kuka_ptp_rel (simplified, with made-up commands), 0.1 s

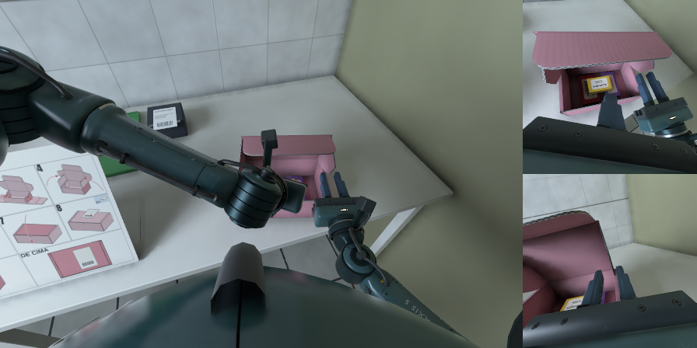R joints -10 27 -30 112 -73 -37 91, 473 -196 945, 100 -3 0, -3 -100 1, 24. L joints 93 10 -114 117 31 -69 102, 423 -71 995, 64 -32 -69, -44 -90 1, 0. Torso joints 474. Base. Head -4 49. Camera 108 -4 1399, 65 -4 -76, -6 -100 0

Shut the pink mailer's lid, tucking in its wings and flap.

R: PTP_REL {A1 -1.20, A2 6.75, A3 2.24, A4 3.71, A5 12.14, A6 2.49, A7 -5.84}
L: PTP_REL {A1 -0.14, A2 0.18, A3 -0.13, A4 -0.15, A5 -0.17, A6 0.31, A7 -0.05}
